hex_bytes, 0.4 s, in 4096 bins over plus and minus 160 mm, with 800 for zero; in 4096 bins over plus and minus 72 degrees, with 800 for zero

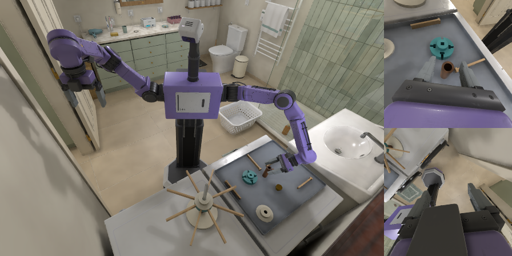R -370 441 567, 0 100 0, -100 0 -4, 94. L 491 929 622, -79 61 3, 4 0 100, 58. Base. Camera 1022, 3 70 71, 100 -4 0

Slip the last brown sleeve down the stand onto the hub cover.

80080080080080080000074E7FD88D800800800612800800800
